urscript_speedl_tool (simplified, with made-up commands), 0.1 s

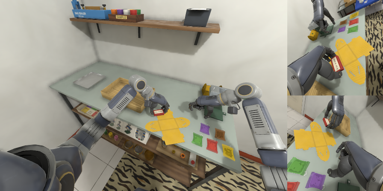R 307 470 380, -4 100 1, -81 -4 58, 43, tips 15 6 123, 15 83 115, 6 43 75, -10 40 66, -21 39 59. L 86 479 397, -1 100 0, -99 -1 -17, 56, tips 15 -13 125, 21 -83 125, 4 -84 125, -12 -79 122, -28 -80 109. Base. Camera 1371, 0 66 75, 100 0 0

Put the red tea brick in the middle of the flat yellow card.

right: speedl(in_tool([-0.051, 0.102, 0.062, -0.04, 0.10, -0.50]), a=5)
right: rq_move(152)
right: set_thumb([0.000, 0.000, 0.000])
right: set_index([0.000, 0.000, 0.000])
right: set_middle([0.000, 0.000, 0.000])
right: set_ring([0.000, 0.000, 0.000])
right: set_little([0.000, 0.000, 0.000])
left: speedl(in_tool([0.093, -0.154, 0.077, 0.00, 0.00, 0.00]), a=5)
left: rq_move(147)
left: set_thumb([0.000, 0.000, 0.000])
left: set_index([0.000, 0.000, 0.000])
left: set_middle([0.000, 0.000, 0.000])
left: set_ring([0.000, 0.000, 0.000])
left: set_little([0.000, 0.000, 0.000])
set_base([0.000, 0.000, 0.00])
